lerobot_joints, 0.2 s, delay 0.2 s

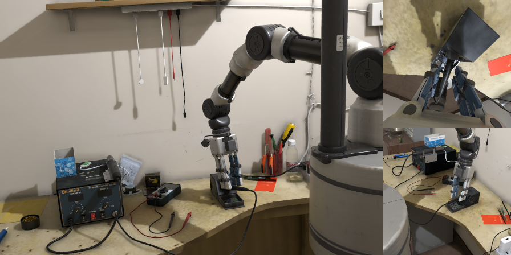R joints -29 74 65 1 56 3, 490 262 838, -22 -11 -97, 44 -90 0, 36. Torso joints 162. Camera -910 559 1393, 96 -12 -24, -14 -99 -6
{"j1.pos": -29.4, "j2.pos": 73.9, "j3.pos": 64.9, "j4.pos": 0.8, "j5.pos": 55.6, "j6.pos": 2.8, "grip.pos": 30, "t1.pos": 161.8}

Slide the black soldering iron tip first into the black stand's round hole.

{"j1.pos": -29.4, "j2.pos": 71.9, "j3.pos": 66.3, "j4.pos": 0.8, "j5.pos": 56.1, "j6.pos": 2.8, "grip.pos": 40, "t1.pos": 161.8}
